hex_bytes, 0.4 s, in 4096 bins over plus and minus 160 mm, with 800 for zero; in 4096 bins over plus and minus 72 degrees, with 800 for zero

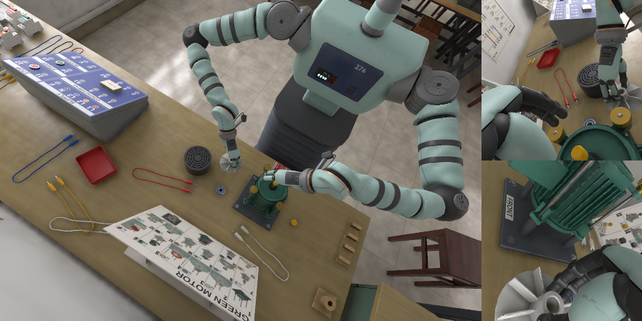R 86 803 398, 0 100 1, 33 1 -94, 20, tips 13 22 104, 20 54 106, 5 54 104. L 211 639 258, 2 97 22, 99 0 -10, 66, tips 12 0 105, 20 -78 106, 5 -79 105. Base. Camera 1659, 13 89 44, 99 -15 0

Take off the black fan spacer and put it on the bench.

8048029DE8007FE7EFEF88008008008008008008008008008007FB8087FD8038002F6800800800800800800800800800800800800
